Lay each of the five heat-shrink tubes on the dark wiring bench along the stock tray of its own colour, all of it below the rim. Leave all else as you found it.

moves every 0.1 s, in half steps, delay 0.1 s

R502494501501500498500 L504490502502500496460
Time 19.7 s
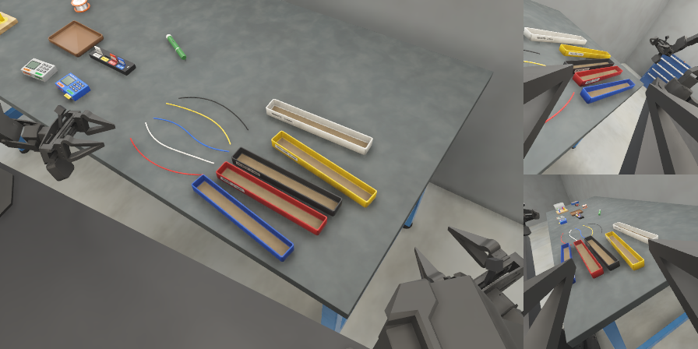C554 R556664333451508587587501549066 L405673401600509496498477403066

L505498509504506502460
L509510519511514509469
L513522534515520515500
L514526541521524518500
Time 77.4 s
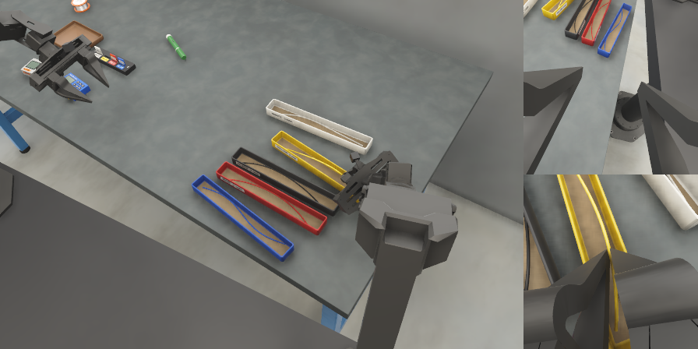C554 R530707394469573561578482560003 L401661421572555459448505415050

hold
hold
R501464518508500497505
hold
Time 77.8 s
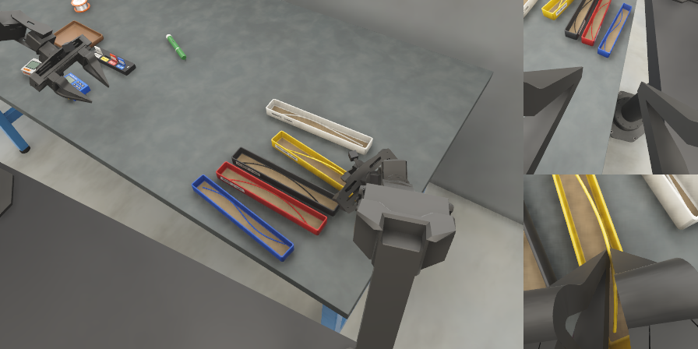C554 R530707394470573561577481561003 L401661421572555459448505415050

hold
R501464518510500498500
R501462518
R504446511
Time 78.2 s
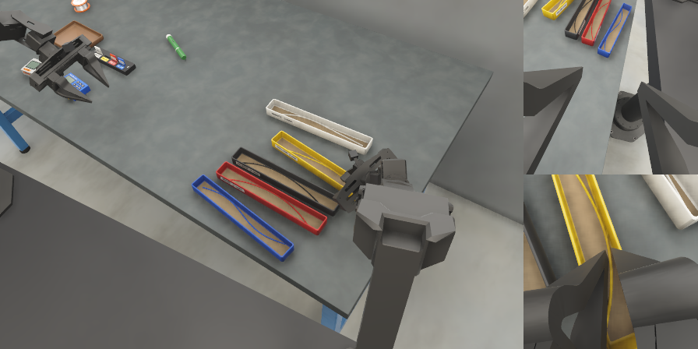C554 R530707395471574561578481560005 L401661421572555459448505415050

R507426503
R516410489507500499500
R524406476505500502500
R535412465507498510500
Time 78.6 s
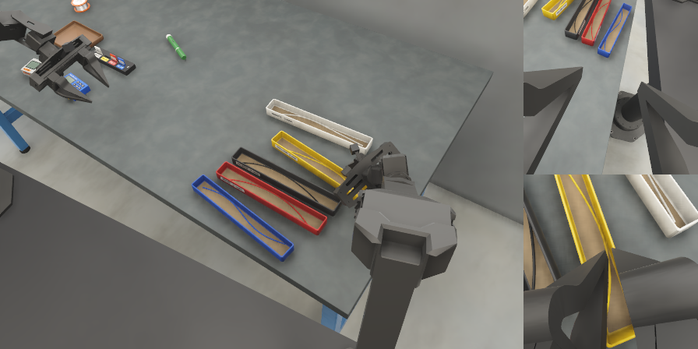C554 R531697392469572562578481560005 L401661421572555459448505415050

R542422460509494519500
R545440463509494528500
R546454470510494533500
R532466481508496526500
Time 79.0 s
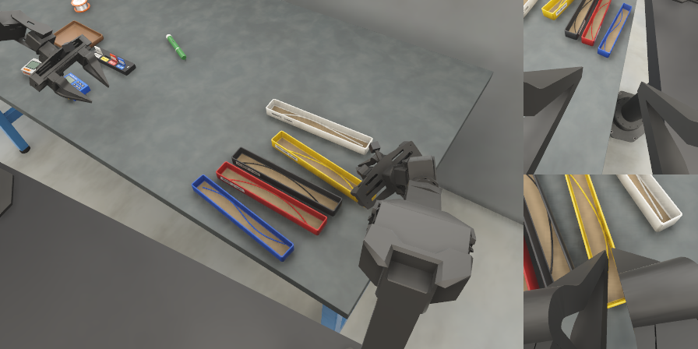C554 R537691387458567562578490562005 L401661421572555459448505415050

R519476495
hold
hold
R512462483505500502540
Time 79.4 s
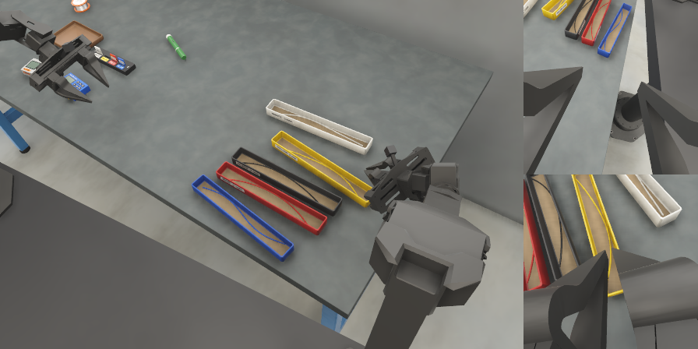C554 R539690385453563562577495563005 L401661421572555459448505415050

R520442459505500504540
R533424431506502507539
R542416416505502509500
R541418407504502511500
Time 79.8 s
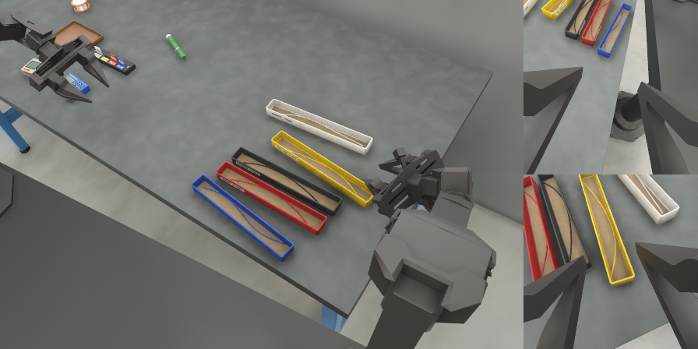C554 R542683376450561562577498563050 L401661421572555459448505415050

R543422403504502511500
R539428406504500511500
R539434412502500510500
R534440419502500510500
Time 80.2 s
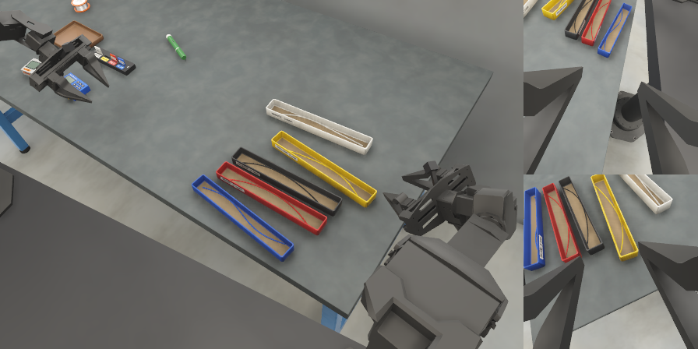C554 R548674362446557562577504563050 L401661421572555459448505415050

R529446430503500508500
R519460452
R510472472
hold
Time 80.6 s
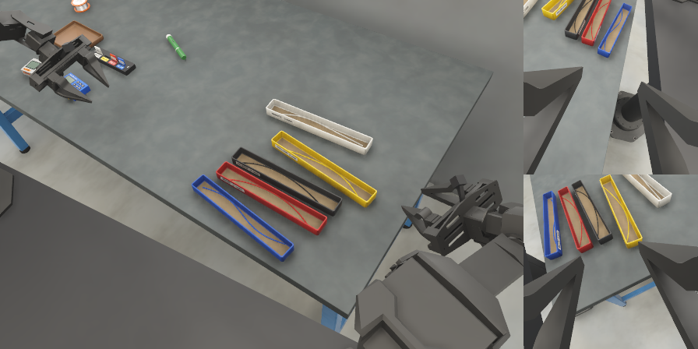C554 R552669353444554562577507563050 L401661421572555459448505415050

hold
hold
hold
hold
